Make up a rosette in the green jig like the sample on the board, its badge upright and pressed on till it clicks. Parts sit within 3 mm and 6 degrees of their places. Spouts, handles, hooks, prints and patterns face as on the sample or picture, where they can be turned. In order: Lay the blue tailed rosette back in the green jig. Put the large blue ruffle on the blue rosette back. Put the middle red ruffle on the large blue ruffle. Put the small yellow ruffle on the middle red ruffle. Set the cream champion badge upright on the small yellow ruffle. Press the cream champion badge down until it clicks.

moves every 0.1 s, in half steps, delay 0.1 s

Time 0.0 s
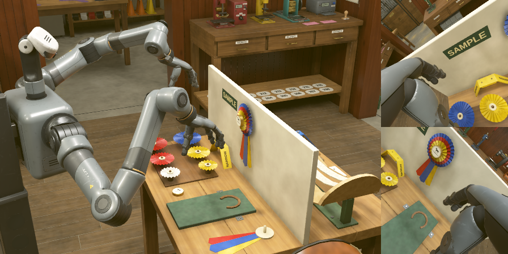C525 R505677589500600500584500555096t517487622i529606624m506607625r482607621e441692529 L490665693501600500417501445096t517513622i529394623m506393625r482393621e394637727

hold
B495500505
B483500519
R496498500 L496498500 B467499538
B455498553
R486492499 L483490498 B449497559
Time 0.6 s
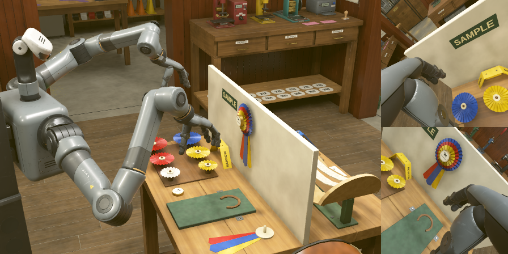C525 R500678595499600500579500561096t517487622i529606624m506607625r482607621e440692530 L478666698500600500421500439096t517513622i529394623m506393625r482393621e383637724

L490494499 B450497556
B457498547
B469499531
B486500514
R507504501 L510506501
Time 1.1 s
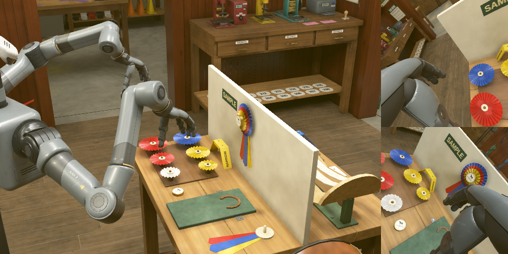C525 R483677606501600500567499574096t517487622i529606624m506607625r482607621e437692532 L442665703501600500433501426096t517513622i529394623m506393625r482393621e344637713

L509506504
hold
hold
hold
R522510485500504500500t500504501i500496501m500496500r500496500
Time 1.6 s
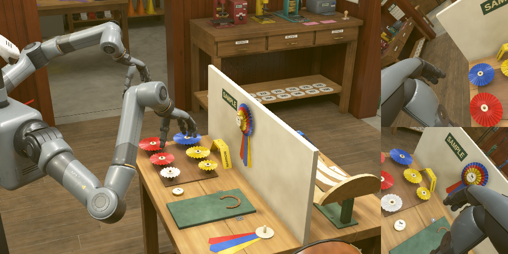C525 R484677606500600500568500574096t517487622i529606623m506607625r482607621e437693532 L444665703501600500433501426096t517513622i529394623m506393625r482393621e343637712

R551528473500506500500t500509502i499491501m500490500r501490500
R575542462500510500500t500510501i499489501m500488500r501488500
R590546451500516500500t500512501i499488500m500488500r501489500
R596548446500520500500t500512500i499488500m500488500r501488500
R599550444499522498500t500511500i499489500m500488500r501488500
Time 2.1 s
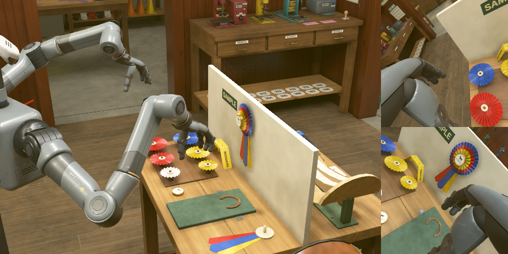C525 R502686596499600500575500567075t517500624i528592625m506593625r483593621e435695531 L444665703501600500433501426096t517513622i529394623m506393625r482393621e343637712

R601552443499526498500t500511500i499488500m500488500r501488500
R602554444499526498500t500511500i499488500m500488500r501488500
R604552443501526497500t500510500i500495500m500495500r500495500
R604552443501526497500t500507500i500495500m500495500r500495500
R600554445499524498500t500502500m500497500
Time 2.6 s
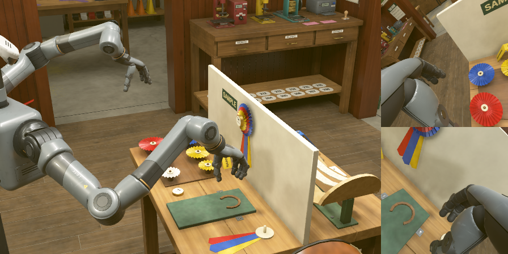C525 R529701581499600501588500548044t517517624i526576625m506577625r485577621e437694533 L444665703501600500433501426096t517513622i529394623m506393625r482393621e343637712

R595556448499520498500t500499500i500499500m500499500
R583560455501516497500t500511498i499493499m500496499
R567564464500514496500t500502500i500499500m500499500
R550562474t500509498i500495499m500496499
R536556482499504498500t500496500i500503500m500501500
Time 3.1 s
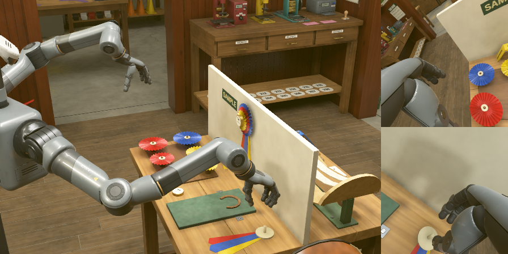C525 R551718568500600500594500533033t517523623i526571625m506573624r485575621e444691541 L444665703501600500433501426096t517513622i529394623m506393625r482393621e343637712

R524546489
R515536494t500495501
R507520496
hold
hold
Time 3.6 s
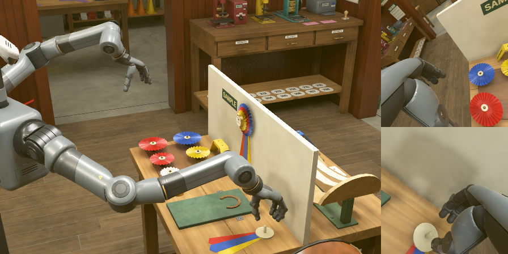C525 R556727566500600500595500532038t517520623i526573624m506574624r485575621e446693546 L444665703501600500433501426096t517513622i529394623m506393625r482393621e343637712

hold
R499520503t500503500i500498500m500498500r500497500
R500540504t500506500i500496500m500496500r500495500
R500548504502500499500r500495500
R500544504t500505500i500496500m500496500r500495500
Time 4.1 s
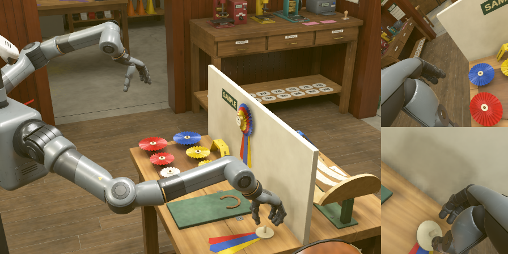C525 R556733566500600500595500532031t517523624i526571624m506571624r485571621e446694547 L444665703501600500433501426096t517513622i529394623m506393625r482393621e343637712

R498536501t500504500i500496500m500496500r500495500
R498526501t500504500i500496500m500496500r500494500
R498514501t500503500i500496500m500496500r500494500
Rt500503500i500496500m500496500r501494500
Rt500504500i500496500m500496500r501494500
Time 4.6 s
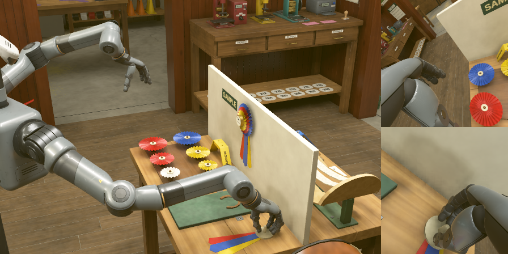C525 R556740567501600501595499532020t517529624i525565624m506566624r486563621e445697548 L444665703501600500433501426096t517513622i529394623m506393625r482393621e343637712

Rt500504500i500496500m500496500r501494500
Rt500504500i500496500m500496500r501494500
Rt500504500i500496500m500496500r501494500
Rt500504500i500496500m500496500r500495500
Rt500504500i500496500m500496500
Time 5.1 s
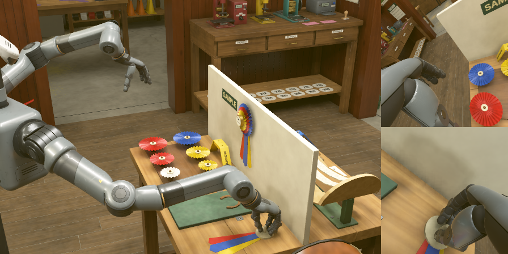C525 R556740567501600501595499532008t517535624i525559625m506559624r487554621e445698548 L444665703501600500433501426096t517513622i529394623m506393625r482393621e343637712

Rt500505500i500495500m500496500
Rt500505500i500495500m500496500
Rt499500500i500495500m500501500
Rt500504498i500499499m500499499r500499500
Rt501509496i500498498m500498498
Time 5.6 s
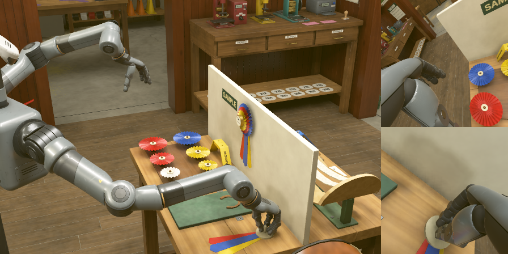C525 R556740567501600501595499532002t517537624i524554625m506557625r487552621e445698548 L444665703501600500433501426096t517513622i529394623m506393625r482393621e343637712

Rt501508498i500500499m500497499
R500496500i500498499
R500476500t500505499
R499452503
R492428514m500496498e501476481
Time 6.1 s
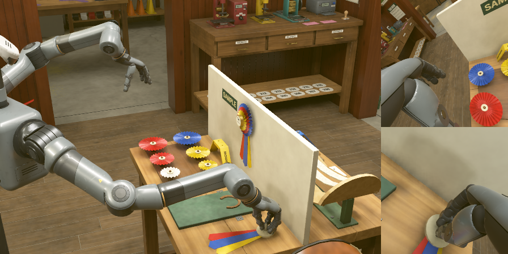C525 R556737567501600501595499532000t517539624i524554624m506558625r487551621e445697547 L444665703501600500433501426096t517513622i529394623m506393625r482393621e343637712

R480414530498502501500
R459430562498504501500
R442460593500506500500t500506498
R436484605499506503500t501507497i500497499
R434498606499506503500t501508497m500496498
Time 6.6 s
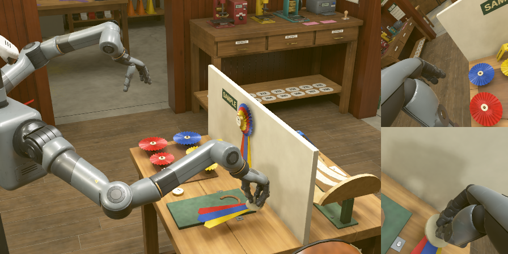C525 R546721583501600500596499529000t517539624i524554624m506557624r487551621e443695542 L444665703501600500433501426096t517513622i529394623m506393625r482393621e343637712

R439508599501506502500
R447516585
R460528567
R473540545500500500500 L500500500
R485546522t500506498i500498499m500496499
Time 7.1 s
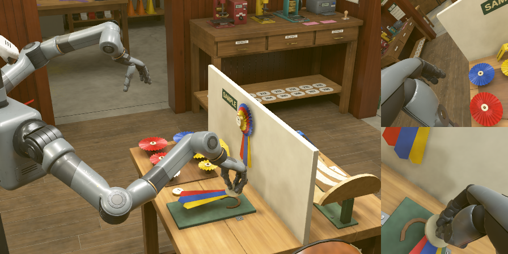C525 R532725606500600500597500525000t518539623i524554624m506557624r487551621e441702545 L444665703501600500433501426096t517513622i529394623m506393625r482393621e343637712

R493538508t499505499
R498522501501500502500i500499500
L499500498
R498500501
L498500501
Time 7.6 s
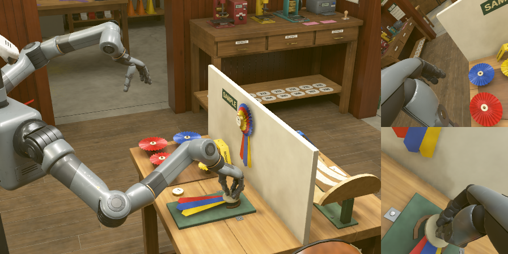C525 R531732608500600500597500525000t517539624i524554624m506557625r487551621e439706546 L444665703501600500433501426096t517513622i529394623m506393625r482393621e343637712

R500500500498500501500
R501500502495496507500
R502502503493492516500t500506498i500498499
R499502503492490518500
R499502503489490518500
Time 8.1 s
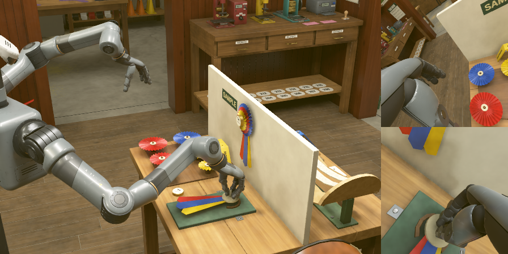C525 R531733608492600496595509529000t517539624i524554624m506557625r487551621e441704548 L444665703501600500433501426096t517513622i529394623m506393625r482393621e343637712

R500502504489490518500
R500504504491490517500
R501508502494494510500
R500512500
R500512500
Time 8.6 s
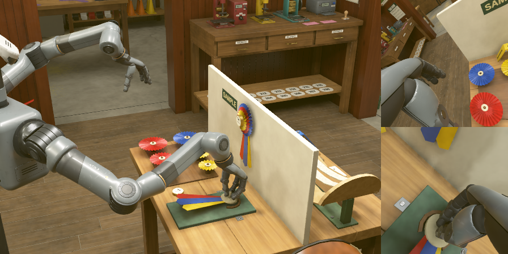C525 R531734609480597487591524535000t517539624i524554624m506557625r487551621e446700554 L444665704501600500433501426096t517513622i529394623m506393625r482393621e343637712

R502510499
R503506501
R504502502
R501500502502500492500
R497502499505500485500
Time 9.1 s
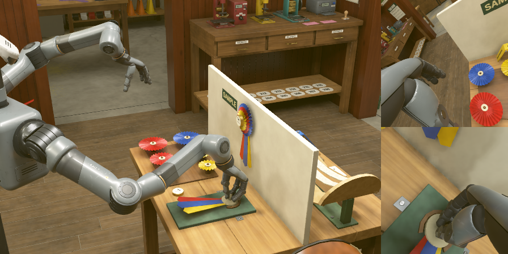C525 R531736609481597487591523535000t517539624i524553624m506557625r487551621e446700555 L444665703501600500433501426096t517513622i529394623m506393625r482393621e343637712

R494506497506500483500t500507497i500499500m500496498
R494506497505500485500t500508497e480510470
R497502499504500491500
R498500501
hold
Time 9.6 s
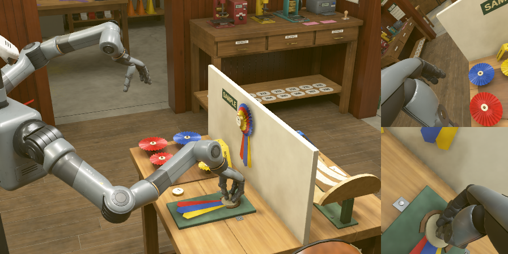C525 R531737608493599492593509535000t517539623i524554624m506557624r487551621e442703548 L444665703501600500433501426096t517513622i529394623m506393625r482393621e343637712

hold
R497502499502498495500
R495500498501496490500i500498499
R496500498502498492500m500495498
R499502498
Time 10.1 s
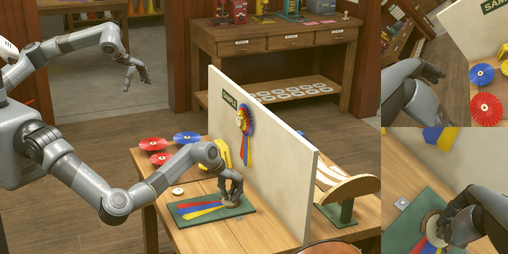C525 R530737608498600492593505537000t517539623i524554624m506557624r487551621e440704546 L444665703501600500433501426096t517513622i529394623m506393625r482393621e343637712

R500504500
R498504501499500498500
hold
hold
hold
R500504500t500504499i500499500m500497499
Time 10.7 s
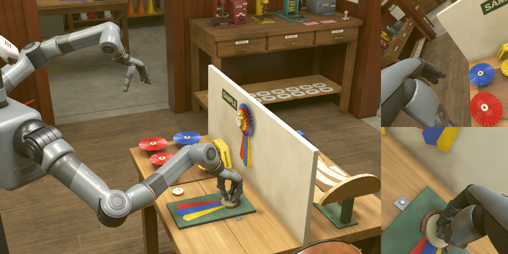C525 R530738608500600493593503537000t517539623i524554624m506557624r487551621e439705546 L443665703501600500433501426096t517513622i529394623m506393625r482393621e343637712

Rt500499500i500500501m500499500
R503506501i500501500m500501500r500501500
Rt500498500i500502500m500502500r500502500
Rt500498500i500503500m500503500r500503500
R503504501t500498500i500504500m500504500r500504500
Rt500491500i501513501m500509500r499512500
R500496500t500483499i502521500m500513500r498517500
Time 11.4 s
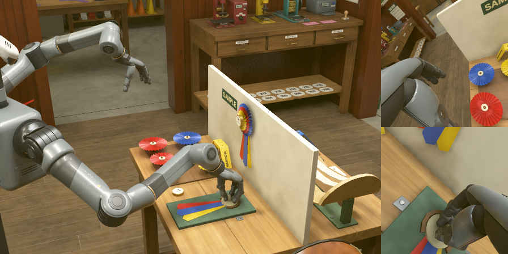C525 R531738608499600493593503537005t517536623i524554623m506560624r487554621e439705546 L443665703501600500433501426096t517513622i529394623m506393625r482393621e343637712

R497472499t500476499i503528500m500516500r498519500
R497444499t500480500i503527499m500517500r498519500
R494418510t500483500i502517500m500518500r499516500
R490408527t500485501i501512501m500518500r498518500
R481426559500496500500t500484500i501511501m500518500r498519500
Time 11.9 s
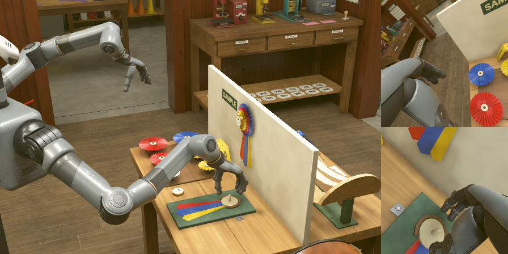C525 R530727609499600493593503537059t517510623i527588623m506583625r484580621e441702546 L444665703501600500433501426096t517513622i529394623m506393625r482393621e343637712

R471454590501492502500t500484499i501513500m500518500r498517499
R464480608501490502500t500487498i501511499m500513500r499514499
R462494611502488499500r499509500
R461500614503486501500
R461500614503486501500r500502500
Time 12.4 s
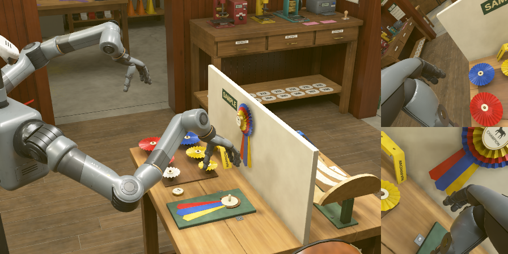C525 R522716633500600494590503543096t517488622i529606624m506607625r482605621e448699558 L444665704501600500433501426096t517513622i529394623m506393625r482393621e343637712

R463500613504484500500
R461500614504482500500
R462500611504484500500
R462498611504484500500
R462498611504482500500
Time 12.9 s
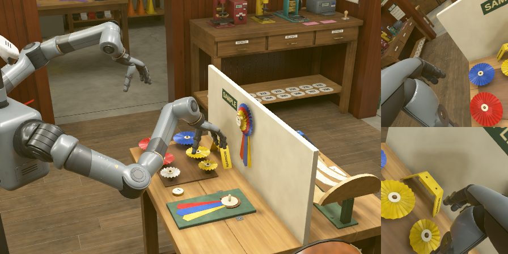C525 R512716664500600496583502556096t517487622i529606623m506607625r482607621e451700578 L444665703501600500433501426096t517513622i529394623m506393625r482393621e343637712

R463498613504482500500
R463500613503484501500
R462500611503486501500e491476581
R463500609504488500500
R465502605504490500500
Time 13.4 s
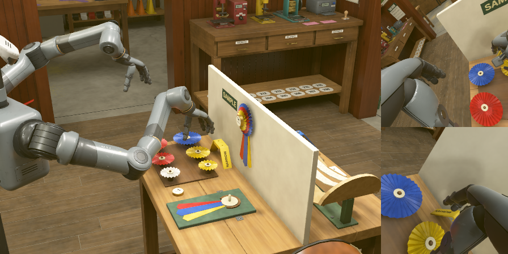C525 R501716696499600498573502569096t517487622i529606623m506607625r482607621e450696601 L444665703501600500433501426096t517513622i529394623m506393625r482393621e343637712

R468512594502492499500
R472522580502496499500
R480538557
R489546534
R497546515
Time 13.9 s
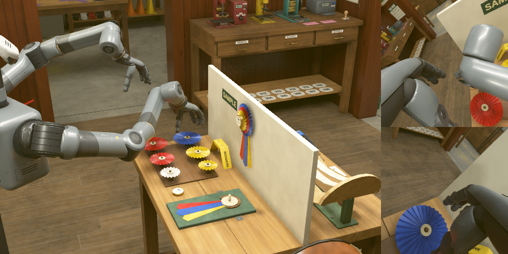C525 R493721719500600499568501573096t517487622i529606623m506607625r482607621e443690620 L443665704501600500433501426096t517513622i529394623m506393625r482393621e343637712

R499538503 L502500496
R499522498
R500506500
R498498501 L497498502
R498498501
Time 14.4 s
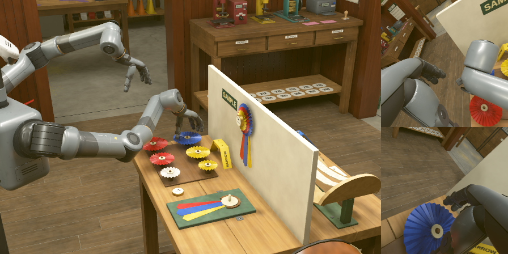C525 R493729721500600500568500573096t517487622i529606623m506607625r482607621e441692621 L444666703501600500433501426096t517513622i529394623m506393625r482393621e343637712

hold
hold
hold
R502498499
hold
hold
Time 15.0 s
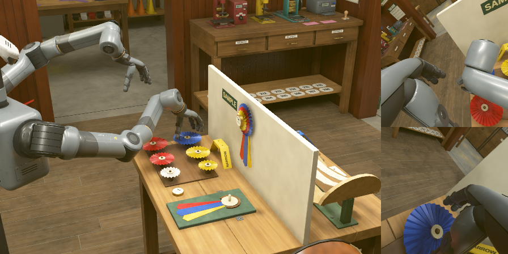C525 R493728722500600500568500573096t517487622i529606623m506607625r482607621e441692621 L444665703501600500433501426096t517513622i529394623m506393625r482393621e343637712

hold
Ri500502500
Rt500494497i501508496m500504497r500502499
Rt500485492i502516490m500513492r499508495
Rt500480488i503523485m500516490r498515491
Rt500483488m500516488r498516489
Ri501509491m500513490r498515488
Rm500508493r499509492
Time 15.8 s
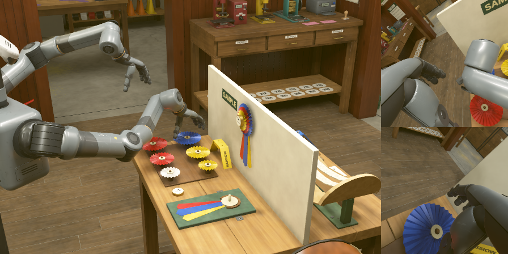C525 R493728722500600500568500573096t517472615i531628610m506623615r481621613e441692621 L444665703501600500433501426096t517513622i529394623m506393625r482393621e343637712

Rt500496496r499506495
Rt500498498i500501499
R498510501t500505503i499495504m500495504r501495504
R496528505t500505503
R496538505t500505503i499495504m500495504r501494505
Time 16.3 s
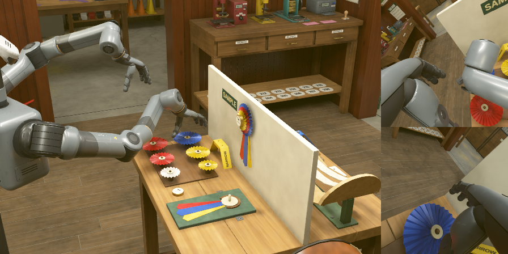C525 R493729722500600500568500573096t517464607i532629607m506630609r480630605e440692621 L444665703501600500433501426096t517513622i529394623m506393625r482393621e343637712

R499534503t500504505i499496504m500496504r501495504
R500522500t500504505i500496503m500496504r500495504
Rt500504505i499495504m500495504r501495504
R497502499t500504503i499495504m500495504r501495504
Ri499496503m500494503r501495503
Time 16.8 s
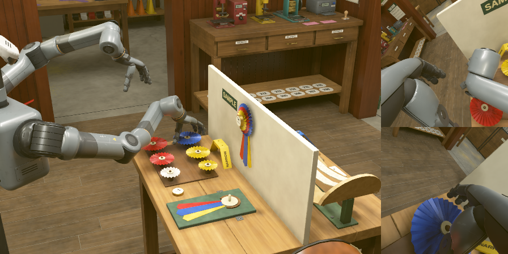C525 R493736722500600500568500573096t517472615i531621614m506622616r481620613e439694622 L444665703501600500433501426096t517513622i529394623m506393625r482393621e343637712

R500500500t500503501i499495504m500495504r501495503 L500500500
Ri499494503m500495503r501495503
Rt500502500i499494503m500495503r500496503
Rt500503501i499494504m500494503r500496503
Rt500504501i500497502m500495503r500495503
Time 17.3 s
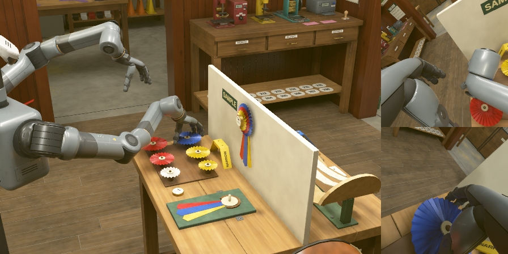C525 R492736722500600500568500573096t517476617i530613619m506614621r481613618e439694622 L444665704501600500433501426096t517513622i529394623m506393625r482393621e343637712

Rt500501500i500500499m500499500r500495502
Rt499504501i500497500
Rt499507503i500495501m500498500
Rt499509504i500495502m500496501
Ri500495502
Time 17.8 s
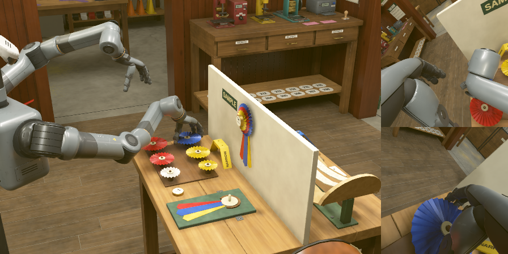C525 R492736722500600500568500573096t517479617i530611620m506613621r482608620e439694622 L444665703501600500433501426096t517513622i529394623m506393625r482393621e343637712

Rt500507502
R500490500t500506502
R500472500r500498501
R502446495
R505426481
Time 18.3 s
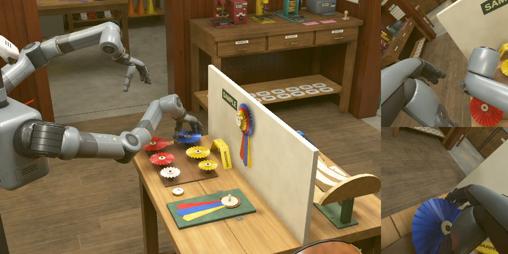C525 R492733722500600500568500573096t517480618i530612620m506613622r482609620e439694622 L444665704501600500433501426096t517513622i529394623m506393625r482393621e343637712

R516424454i500494502m500495501r500496501e533492461
R526444421e541506431
R535468395
R541488382 L502500496
R540498381
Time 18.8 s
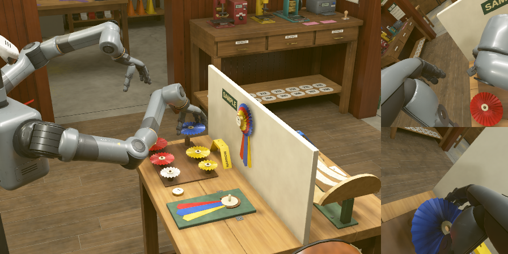C525 R497718707500600500569499573096t518480618i530611620m506613621r482608620e448694608 L443665704501600500433501426096t517513622i529394623m506393625r482393621e343637712

R540500383 L498500501
R538500384
R539502382t498504501r500498501
R540502381
R541500382
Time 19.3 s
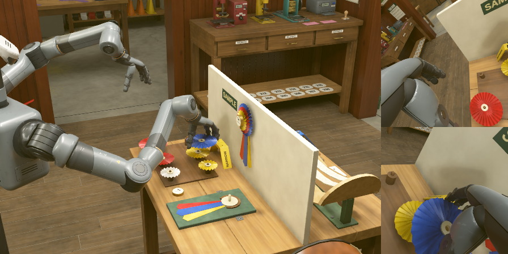C525 R508717674500600501568500573096t518480618i530611620m506613621r482608620e451700581 L444665704501600500433501426096t517513622i529394623m506393625r482393621e343637712

R540500383r500496501e495492413
R538500384
R538500384
R540500383
R540500383
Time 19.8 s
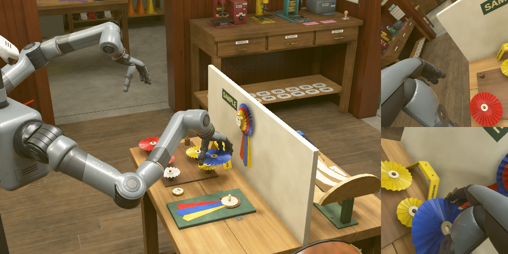C525 R519717642500600501568500573096t517480618i530611620m506613621r482608621e449698558 L444665703501600500433501426096t517513622i529394623m506393625r482393621e343637712

R538502389499500498500
R533514401
R527532418
R520548443
R513556465t500504501
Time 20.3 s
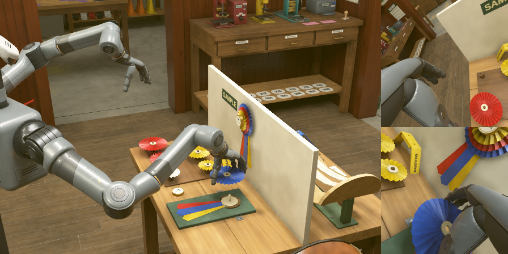C525 R529721614501600501568499573096t517480618i530611620m506613621r482608621e443697544 L444665703501600500433501426096t517513622i529394623m506393625r482393621e343637712

R505552484
R502540495
R499526498
hold
hold
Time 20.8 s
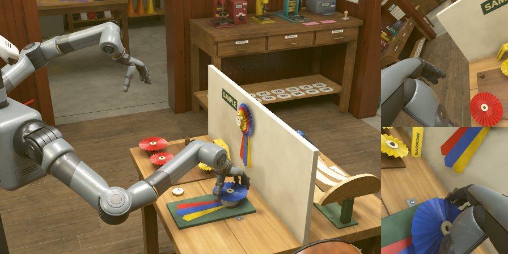C525 R530733609500600500568500573096t517480618i530611620m506613622r482607621e440701543 L444665703501600500433501426096t517513622i529394623m506393625r482393621e343637712

hold
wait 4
R500502500
R500506500
R499510498
R499512498
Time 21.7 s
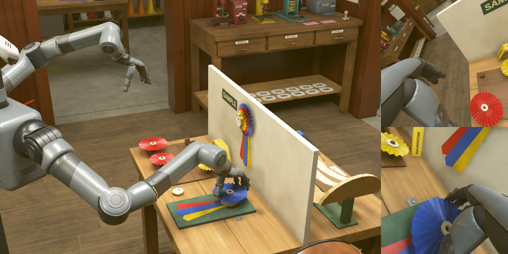C525 R530734609501600500568500573096t517480618i530611620m506613622r482607621e440701543 L444665703501600500433501426096t517513622i529394623m506393625r482393621e343637712

R499510498
R498510501
R498510501
R500512500
R500512500
